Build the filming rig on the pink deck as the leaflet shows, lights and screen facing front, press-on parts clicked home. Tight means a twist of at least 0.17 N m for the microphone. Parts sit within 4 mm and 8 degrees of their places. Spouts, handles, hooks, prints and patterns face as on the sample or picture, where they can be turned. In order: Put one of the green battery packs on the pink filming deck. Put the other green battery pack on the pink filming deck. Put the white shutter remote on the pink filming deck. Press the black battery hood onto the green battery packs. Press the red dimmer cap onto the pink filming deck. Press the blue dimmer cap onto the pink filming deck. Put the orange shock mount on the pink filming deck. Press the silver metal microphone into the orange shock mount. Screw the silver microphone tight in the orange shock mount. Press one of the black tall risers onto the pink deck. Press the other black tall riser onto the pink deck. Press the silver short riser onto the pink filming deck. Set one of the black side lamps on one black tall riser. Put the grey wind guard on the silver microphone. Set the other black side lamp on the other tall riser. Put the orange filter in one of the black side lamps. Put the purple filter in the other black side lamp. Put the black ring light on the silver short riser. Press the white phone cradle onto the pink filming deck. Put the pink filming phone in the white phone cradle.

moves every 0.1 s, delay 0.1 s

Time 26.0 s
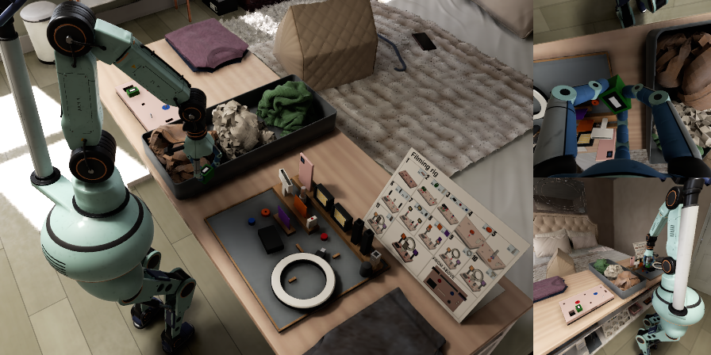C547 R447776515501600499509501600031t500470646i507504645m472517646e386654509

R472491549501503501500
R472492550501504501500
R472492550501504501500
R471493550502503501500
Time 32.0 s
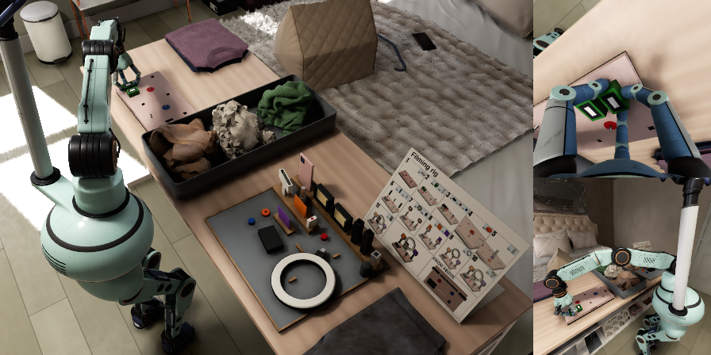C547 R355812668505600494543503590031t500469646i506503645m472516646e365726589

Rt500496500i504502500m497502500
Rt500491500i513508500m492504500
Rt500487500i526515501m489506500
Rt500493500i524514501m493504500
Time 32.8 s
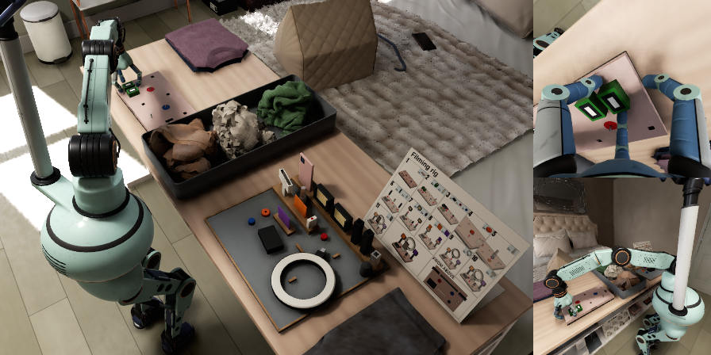C547 R355812668505600494543503590067t500460646i538522646m464521646e365726589

Ri495497501
hold
R500496500t500510500i493496500m508495500
R500486500t500511500i490494500m510494500
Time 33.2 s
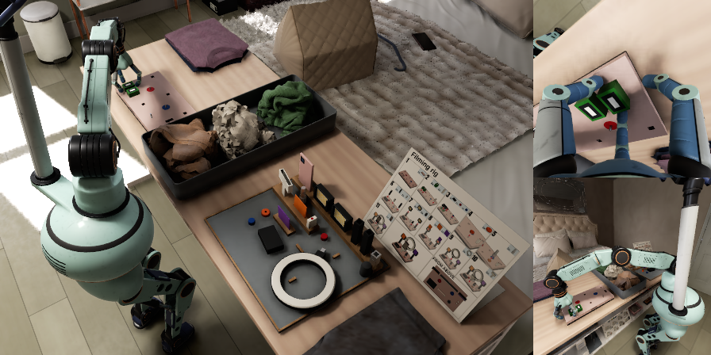C547 R355812668505600494543503590063t500461646i535520647m466520646e365726589

R502473498t500511500i490494500m510494500
R506459495t500499500i496498500m500499500
R514454489500499500500t500505498i495498498m506495497
R524457482500498500500t500511496i489494495m514490494
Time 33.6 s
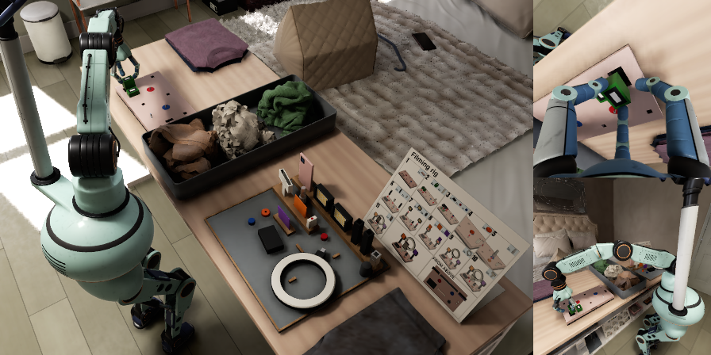C547 R356798667505600495543503590048t500468647i526515647m471518647e366718587

R533467475500498500500t500517494i484491492m519487491
R539478470500498501500
R541485468500497501500t500518494i490494496m517482492
R542488468500497500500t500518494i496497499m514480493
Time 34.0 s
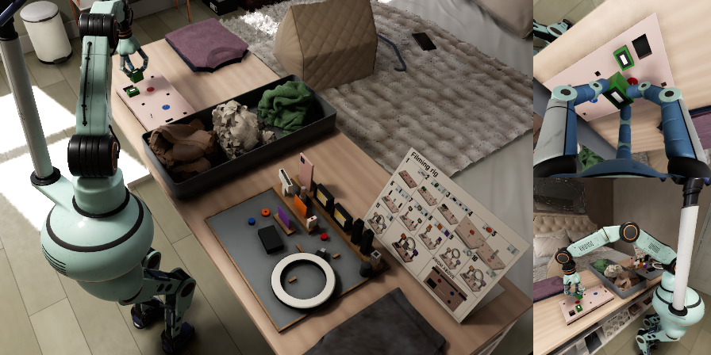C547 R371786655504600496539503592033t500471646i512507639m478520645e375697578

R543489468500497500500m512479493
R543489467500497500500i499499500m513478492
R543489467499497500500
R543489467499498500500i499500500m513477491
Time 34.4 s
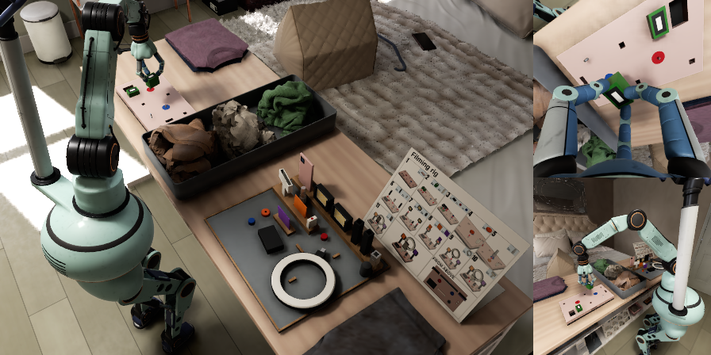C547 R389781641504600497535502594031t500471646i510506639m477520646e384682566

R543489467500498500500
R543488467500497500500m512476491
R543488467500497500500
R543489467499497500500
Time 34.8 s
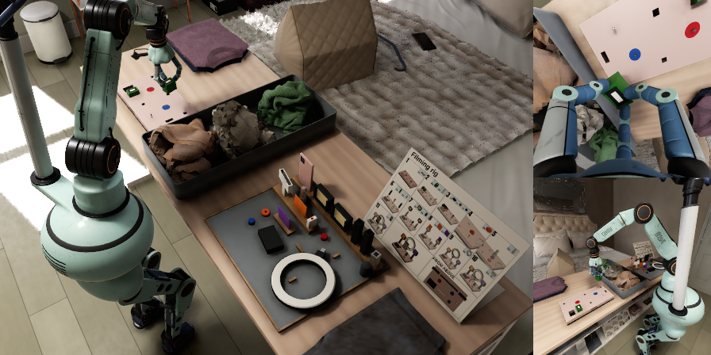C547 R408776626503600497531502595031t500471647i509506639m476519646e392673555

R542490468499497500500
R542491467500497500500
R542491466500497500500
R542492465500497499500
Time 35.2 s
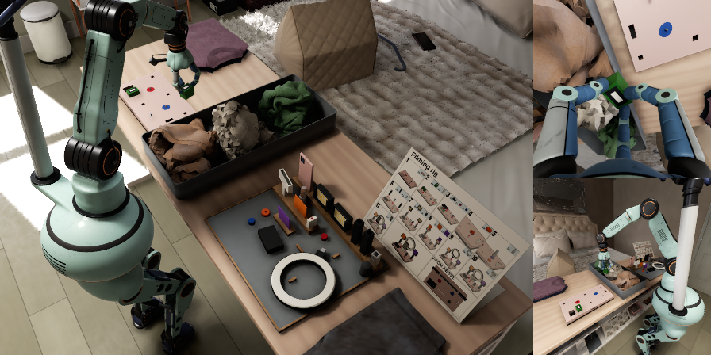C547 R427772612503600498527502596031t500470647i509506639m476518646e397667544

R542493464500497499500m512476491
R540495464500497500500
R540496463
R540497462499497500500
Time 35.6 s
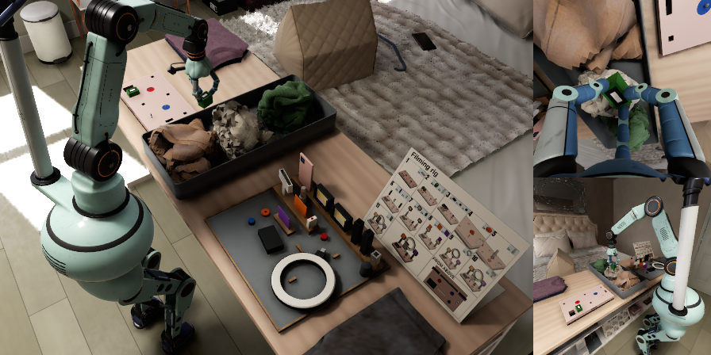C547 R444770596502600499522501598032t500470647i509506639m474517647e401664535

R539498461499497500500
R539500461500497500500
R538501460500497499500
R537501460500497499500
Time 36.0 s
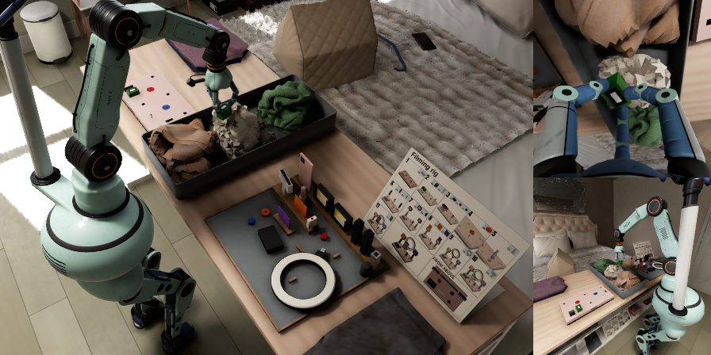C547 R462769579502600499518501598032t500470647i509506639m473517647e405663529

R537502460500497500500
R536504459500497500500
R535506459500497500500
R535507457
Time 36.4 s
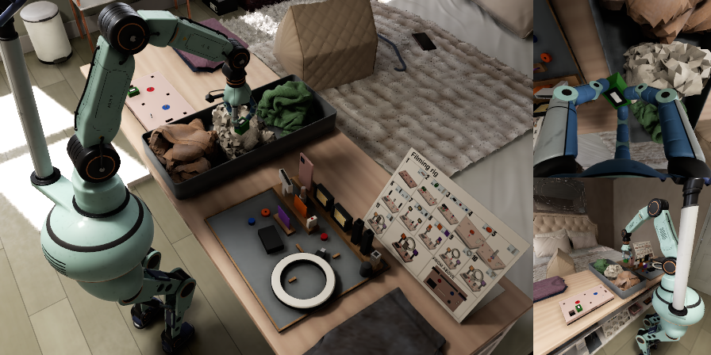C547 R477771561501600500513500599032t500470647i509506639m473517647e411663525

R534508457500498500500
R533508458500497500500
R533508458499497499500
R533508457499497499500
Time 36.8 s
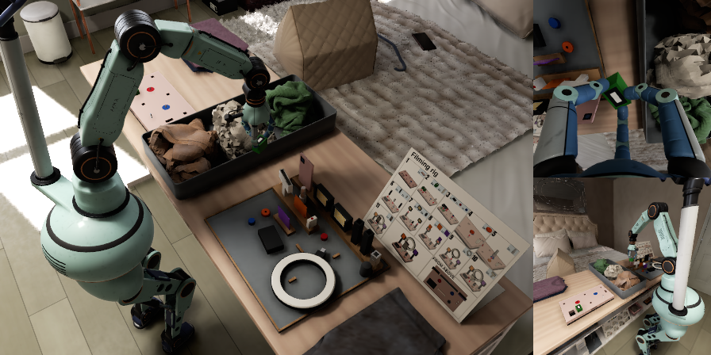C547 R492774542501600500509500600032t500470647i509506639m473517647e419666521

R533508457500497500500
R533509457500497500500
R534509457500497500500
R533508458500497499500
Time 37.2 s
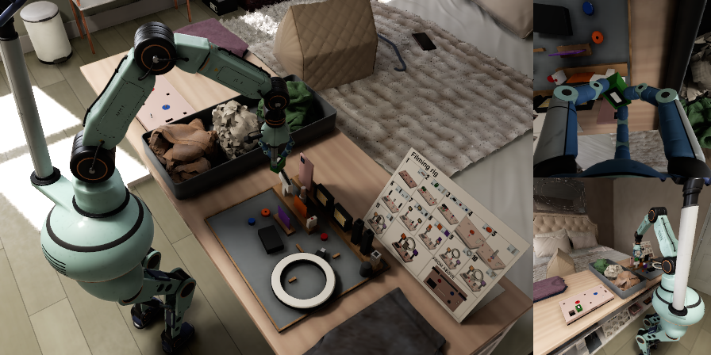C547 R506778523500600500504500600032t500470647i509506639m473517647e430671516

R533508457500497499500
R533508457500497500500
R533511458500497500500
R532515459
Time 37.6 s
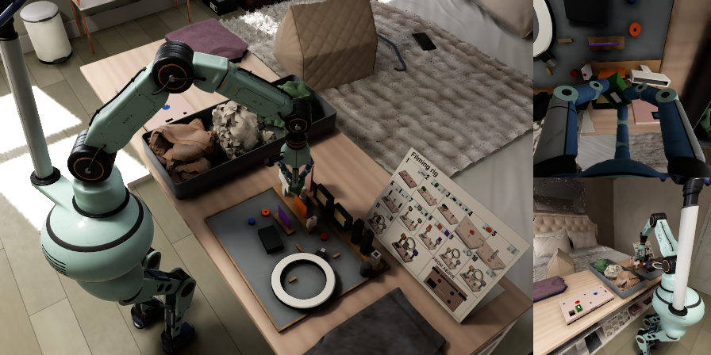C547 R523782502500600501499499600032t500470647i509506639m473517647e445682506

R528523463499498499500
R521533472500498499500
R515537482
R508532491
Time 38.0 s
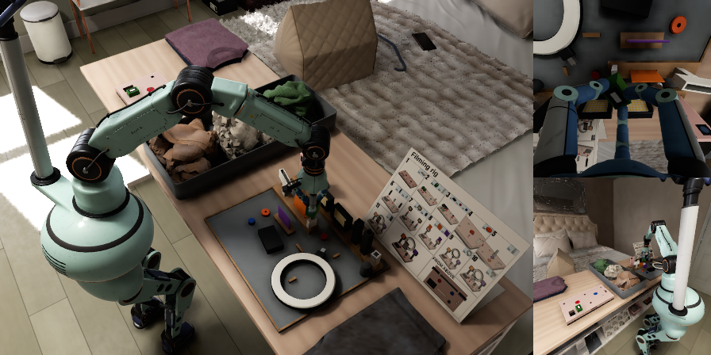C547 R532793490500600501497499600032t500470647i509506639m473517647e453692500

R502522498499499500500
R498514501m521487491
R498513502500500501500
hold
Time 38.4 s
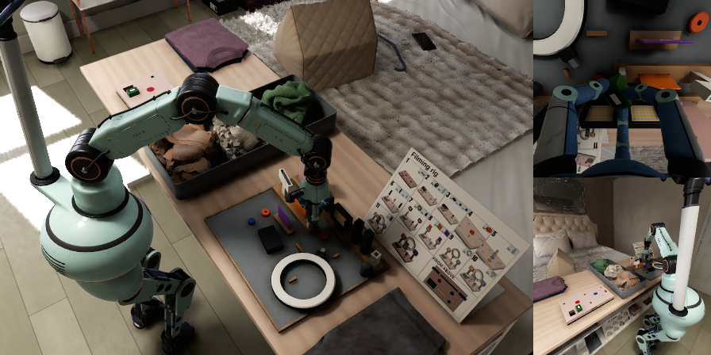C547 R533798488501600500496500600031t500471646i509506640m475518645e456697499

hold
hold
R498516502500500502500
R498523502t500514495i499499500m515483494
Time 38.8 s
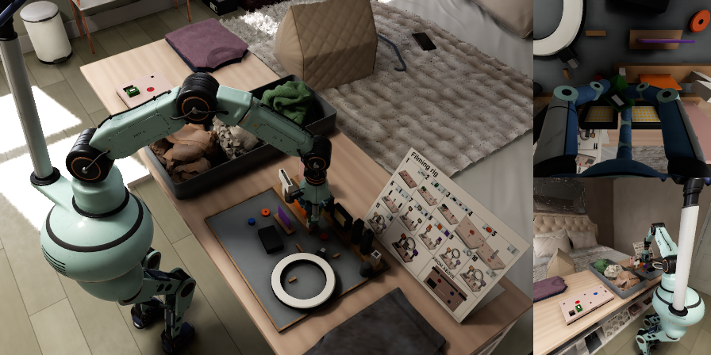C547 R533799488502600500496500600031t500472646i511507640m478521644e456697499

R499527503i500499500m513483494
R499527502500500502500m510482495
R498526502t500513496i500501500m508482496
R498524502
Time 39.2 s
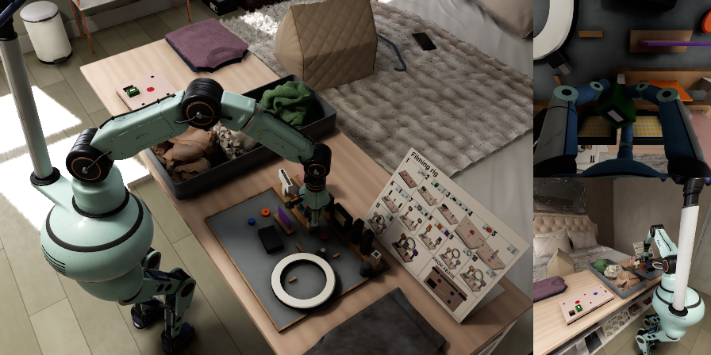C547 R533807489500600500497500600030t500472646i512506640m481522643e458701499

R500514501t500512496i498499500m509486496
Rt500506499m509496498
Rt500499502i505502503m502501502
Rt500496503i507503504m499502503
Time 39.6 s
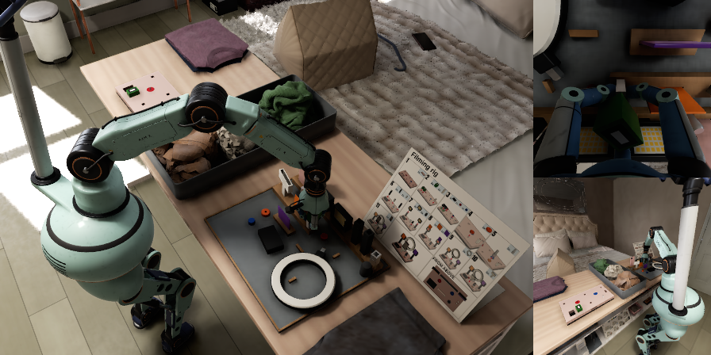C547 R533812489500600500496500600015t500484643i511507641m486511643e460704499

Rt500494503i508503503m498502502
Rt500496502i506504503m497499501
Rt500494502i506504503m494500502
Rt500492500i508505502m490502501
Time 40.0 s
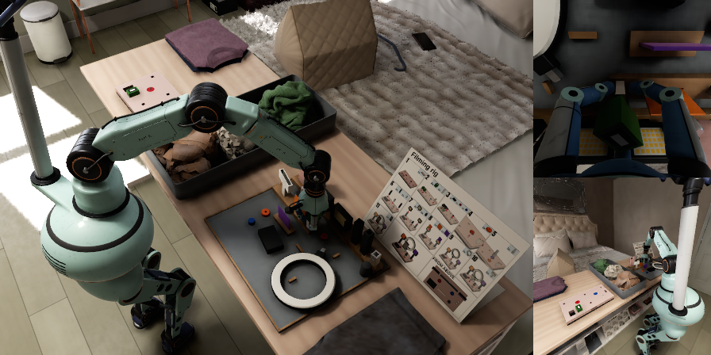C547 R533812489499600500496500600027t500479646i519510645m482513645e460704499

Rt500481500i516509501m480509501
Rt500484500m485508500
R501498500i510506500m491506500
R501496500500501500500
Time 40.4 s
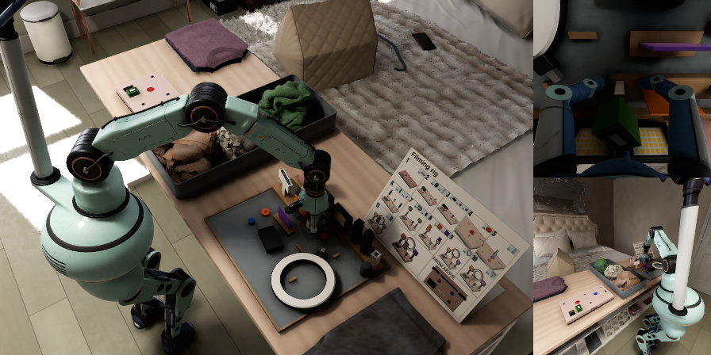C547 R533812489499600500496500600062t500461647i533519647m465519647e460704499

R501494500
R500493501
R499493502
R499493503
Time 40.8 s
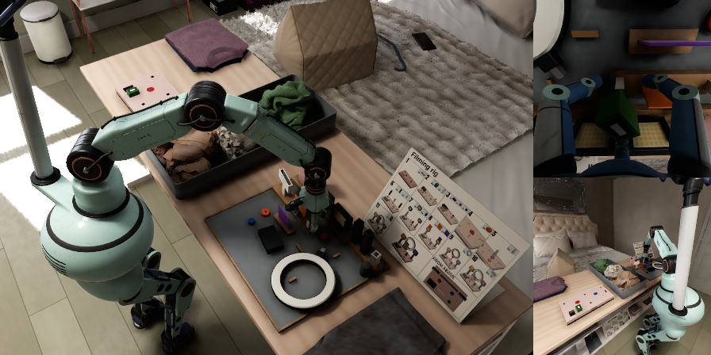C547 R533809489499600500497500600065t500459647i535520647m465521647e460703499

R499491503
R499489503
R499488502
R500488501
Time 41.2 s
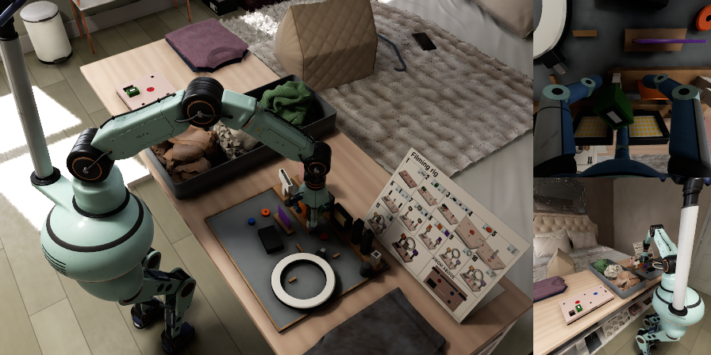C547 R533805490499600500497500600065t500459647i535520647m465521647e458700500

R500488500
R500489500
R500490500501501500500
R500493500
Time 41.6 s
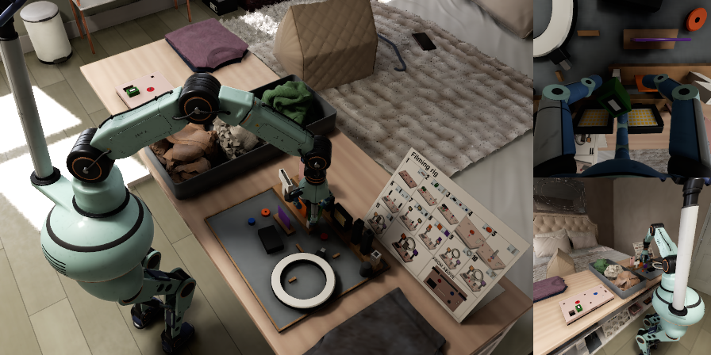C547 R533799491499600501498499600065t500459647i535520647m465521647e456697500

R500497500500500500500
hold
hold
R500500500
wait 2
R502500500500499500500
R503499500500498500500
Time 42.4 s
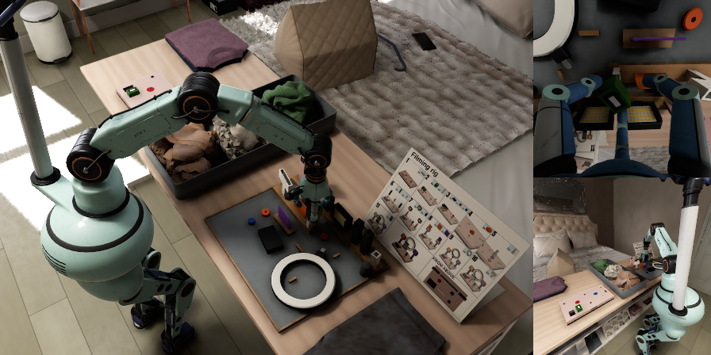C547 R533799491499600501498499600065t500459647i535520647m465521647e456697500

hold
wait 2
Rt500503500i496498502m503498500
hold
Ri496498502
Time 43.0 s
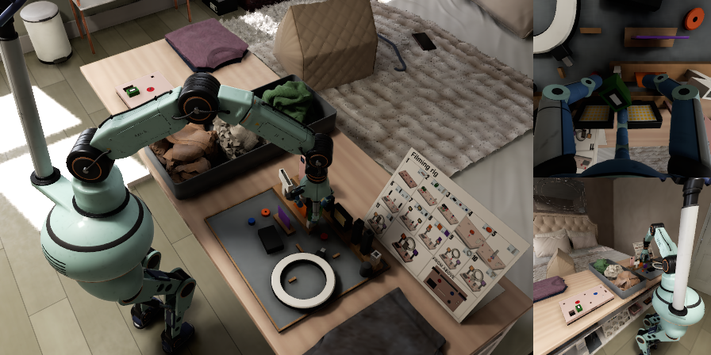C547 R533798491499600501496499600065t500460647i535520647m465521647e457698500

Ri495497501
Ri494497501
Ri494496500
Ri493496500
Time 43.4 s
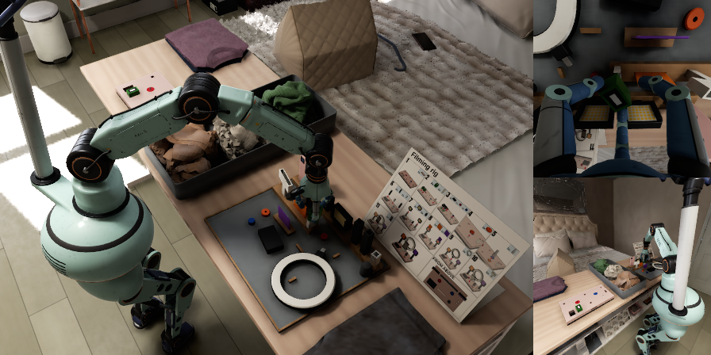C547 R533798491499600501496499600057t500462647i529517649m467519647e457698500

Ri493496499
Ri493496499
Ri492496499
Ri493496498
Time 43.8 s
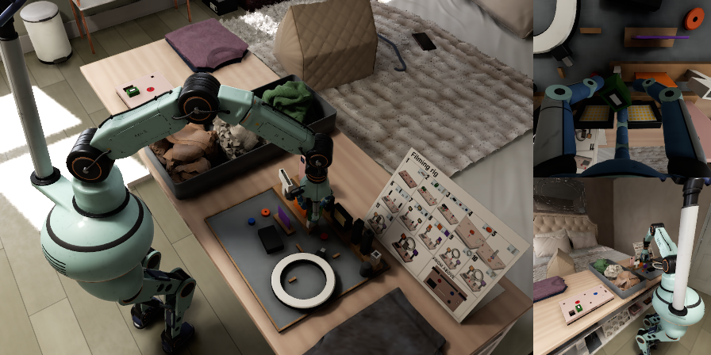C547 R533798491499600501496499600051t500462647i522513649m467519647e457698500

Ri494496498
Rt500505500i493496499m505497500
hold
Rt500505500i495497500
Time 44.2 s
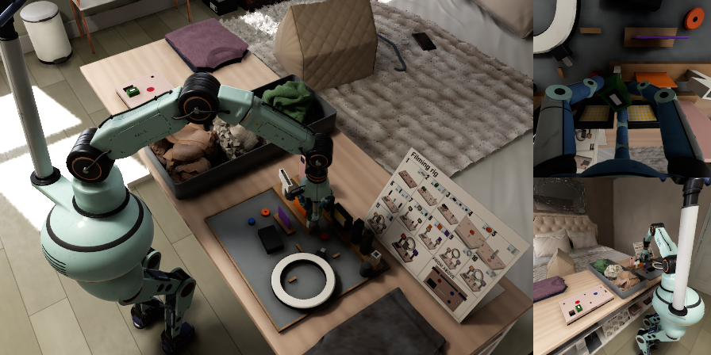C547 R533798491499600501496499600044t500463647i514508647m468519647e457698500

Rt500505500i495497500m505497500
Rt500500499i495497500m500499500
Rt500503499i496498498m504497499
Rt500510497i489494492m512493495
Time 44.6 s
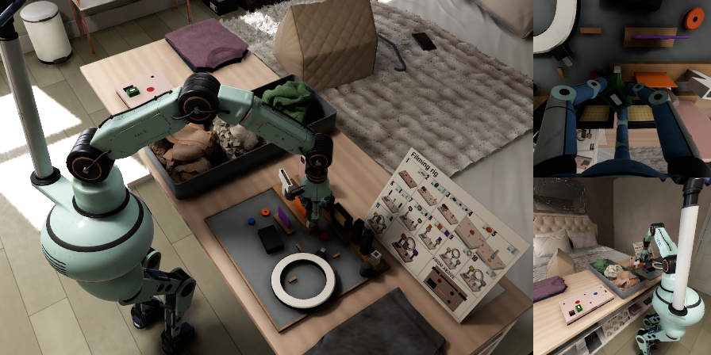C547 R533798491499600501496499600036t500467647i510506648m472517647e457698500

Rt500516495i484491488m520489492
R500499500t500513496i488493492m516491494
R500490500
R499479501
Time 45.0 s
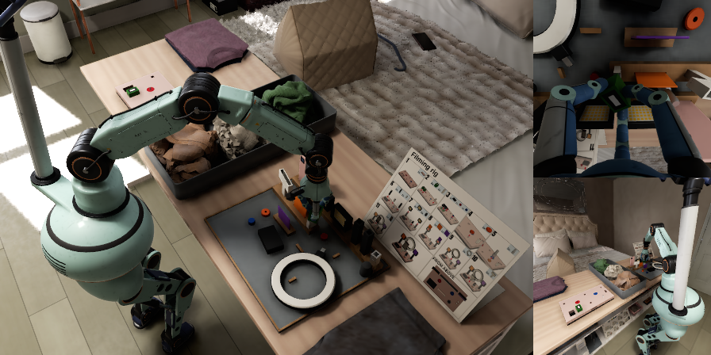C547 R533798491499600501496499600032t500468646i507504645m473516646e457698500

R494467507m514490494
R487460516500501500500t500513496m515489494
R478466528500502500500t500514495i486492491m517488492
R471477536500502500500t500516494i484491489m519487491
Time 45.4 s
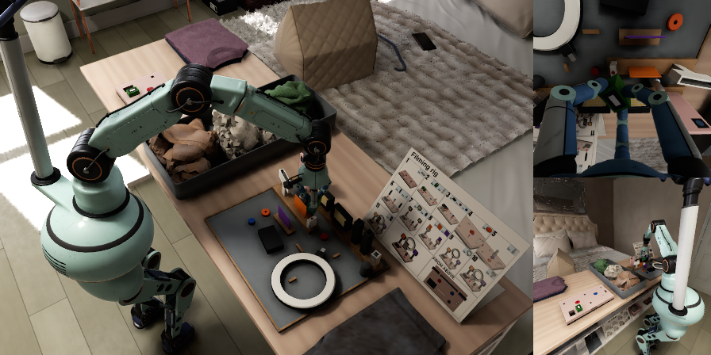C547 R531786494500600501497499600032t500468646i507504646m473516646e451690502

R468485540500503500500t500517494i484490489m520487491
R467489541500503500500
R466490543500503501500
R467490542500503501500
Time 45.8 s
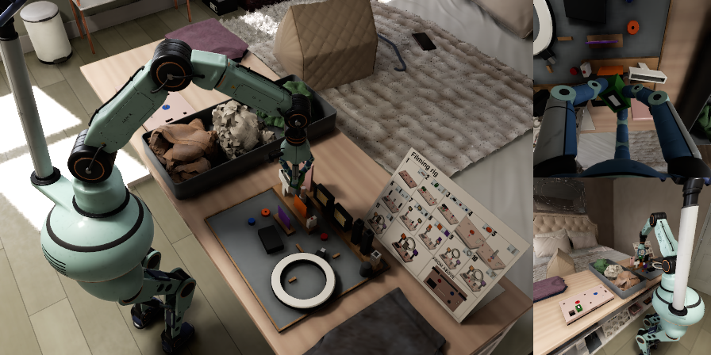C547 R517778511501600500501500600031t500469646i507504645m473516646e439677510

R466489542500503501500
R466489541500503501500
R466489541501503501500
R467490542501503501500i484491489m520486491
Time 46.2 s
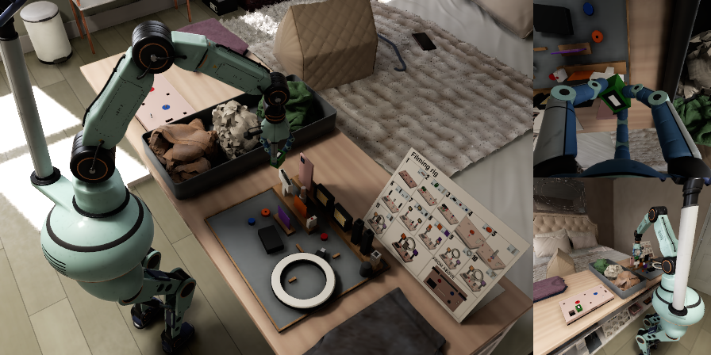C547 R503774529500600500506500600031t500469646i507504645m473516646e427670517

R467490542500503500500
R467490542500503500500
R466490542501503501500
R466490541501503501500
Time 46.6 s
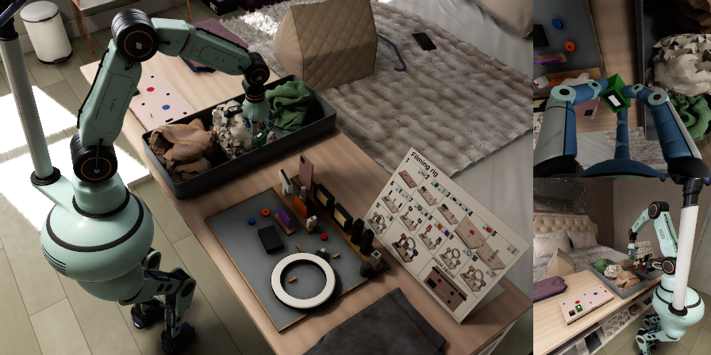C547 R488769547501600500510500599031t500469646i507504645m473516646e417665521

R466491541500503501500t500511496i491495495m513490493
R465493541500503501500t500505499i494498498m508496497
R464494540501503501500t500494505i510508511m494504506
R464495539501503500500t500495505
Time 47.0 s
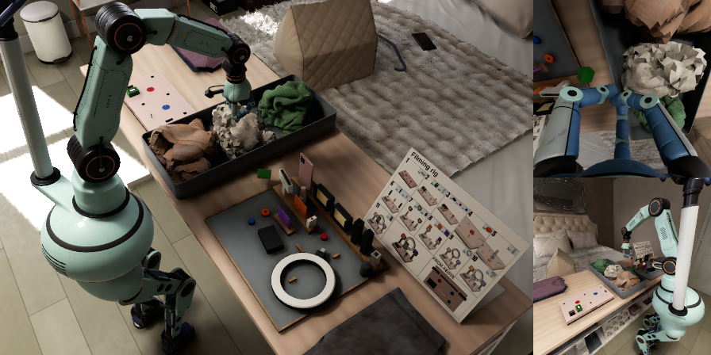C547 R473766565500600500515500599010t500484641i491493635m490506640e408662525

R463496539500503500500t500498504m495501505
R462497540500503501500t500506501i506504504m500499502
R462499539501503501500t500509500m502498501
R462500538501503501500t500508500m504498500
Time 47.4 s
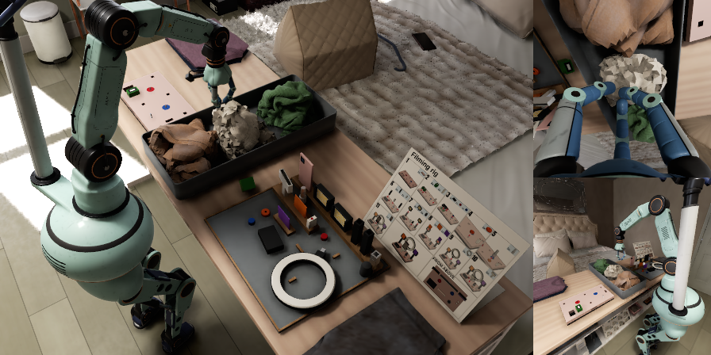C547 R457764583500600500520500598010t500482646i502502646m485509646e403661528

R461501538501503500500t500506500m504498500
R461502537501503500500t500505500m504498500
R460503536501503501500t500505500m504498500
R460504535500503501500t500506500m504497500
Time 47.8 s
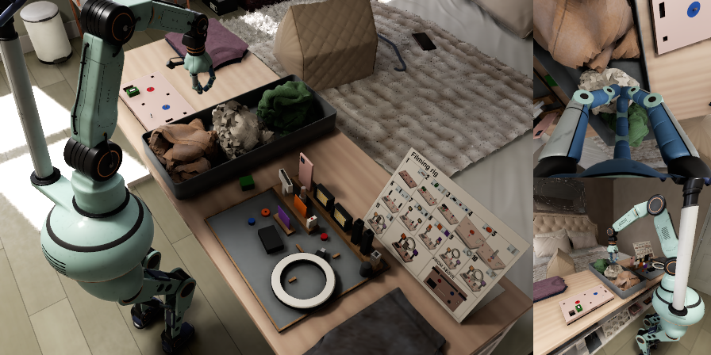C547 R440764599501600501524499597003t500489647i503503647m488507647e399662533

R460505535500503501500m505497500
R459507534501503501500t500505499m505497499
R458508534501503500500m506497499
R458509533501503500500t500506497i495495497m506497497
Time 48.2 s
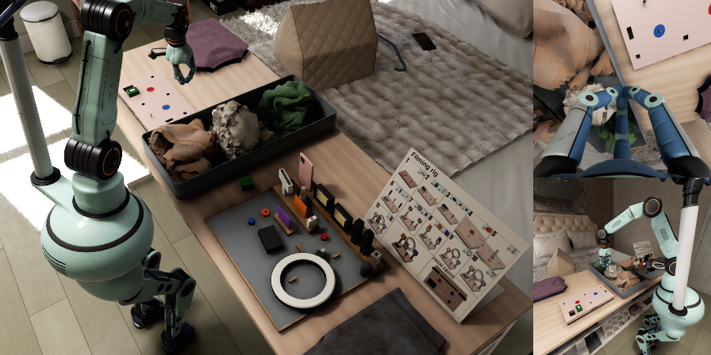C547 R422766615500600501529499596000t500493648i505505648m491505648e396665541

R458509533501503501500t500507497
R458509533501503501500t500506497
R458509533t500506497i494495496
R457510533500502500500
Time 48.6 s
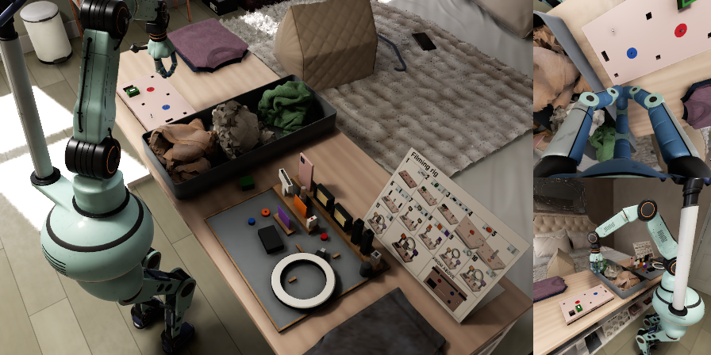C547 R404770629500600501533499594000t500494648i505505648m492504648e391670551

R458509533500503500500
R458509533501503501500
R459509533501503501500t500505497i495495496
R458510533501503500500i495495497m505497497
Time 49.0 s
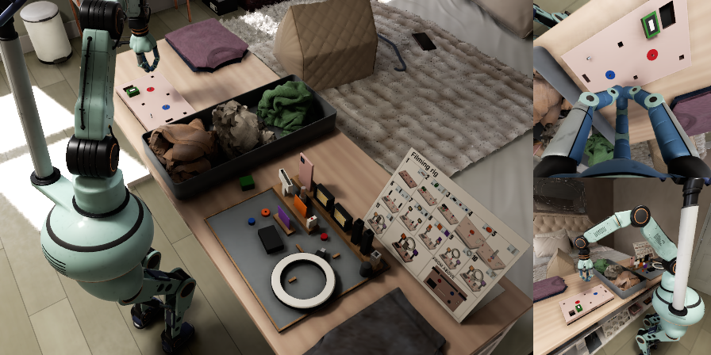C547 R385774644500600501537499593000t500494648i504505647m492504648e384679563

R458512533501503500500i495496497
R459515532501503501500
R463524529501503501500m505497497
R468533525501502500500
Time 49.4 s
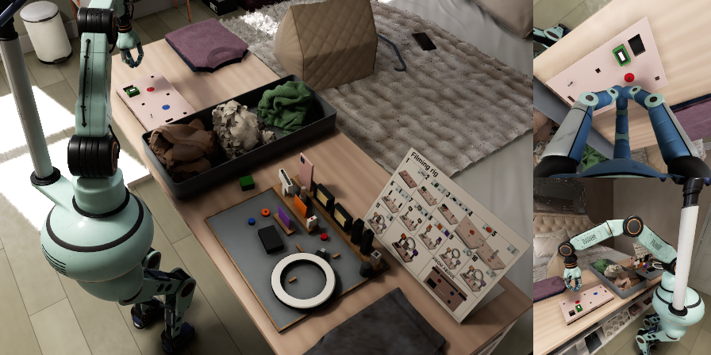C547 R367779658500600501541499591000t500493647i504505647m492504647e376692575

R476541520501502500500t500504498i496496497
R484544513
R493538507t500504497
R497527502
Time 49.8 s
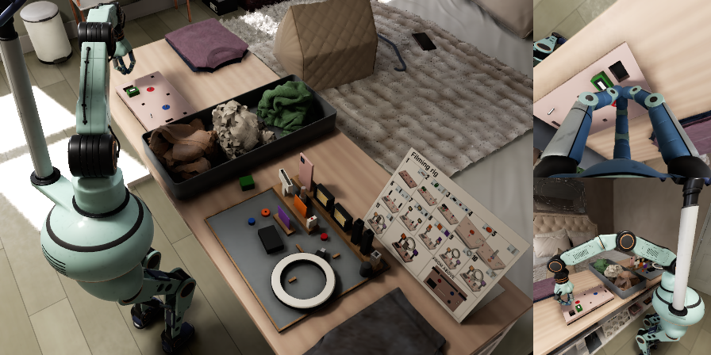C547 R356796667500600502544498590000t500493647i504505647m492504647e369708584

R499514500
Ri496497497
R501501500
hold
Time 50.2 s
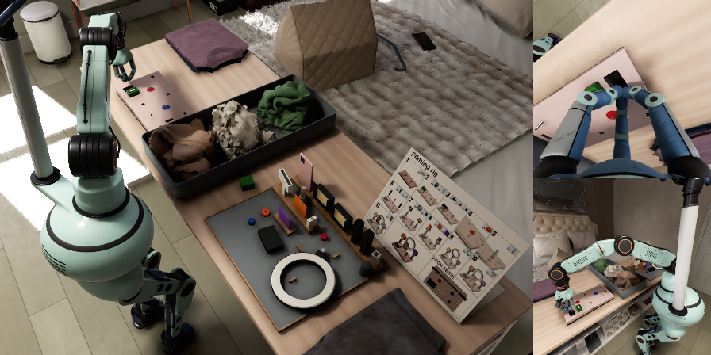C547 R355803668500600502544498590000t500493647i504505647m492504647e368712585

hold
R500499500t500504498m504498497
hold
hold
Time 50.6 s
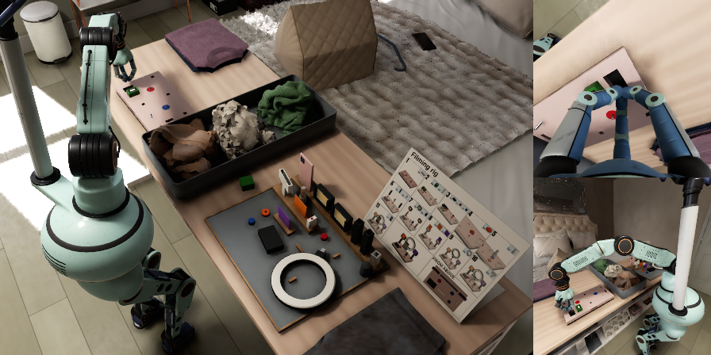C547 R356803668500600502544498590000t500493647i504505647m492504647e368712585

R500490500
R501479499t500495500i504502500m497502500
R507468492500501500500t500478501i519511501m484509501
R516463484500503500500t500469500i528516501m476514501
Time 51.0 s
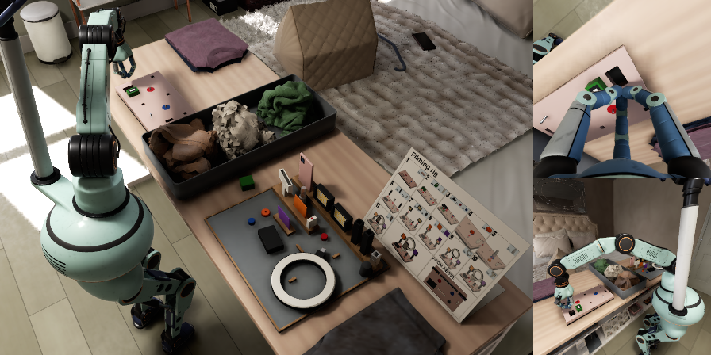C547 R356797667500600503544498590003t500491647i506506646m490505646e369710584

R527469474500505501500t500473499i526514500m478513500
R534479466500506501500t500485499
R536483463501506501500t500495499i507503499
R537484462501506501500
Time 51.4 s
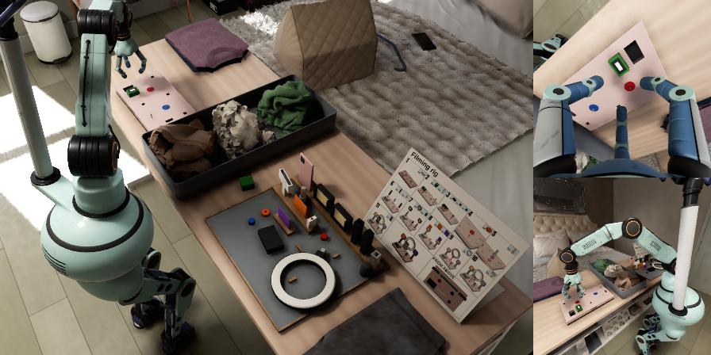C547 R368785655499600504551497586060t500461646i532520647m468518647e375692575

R537484462500506501500t500501500
R537484462500507501500i500499500
R537484463500506501500
R536484463500506501500m501500500
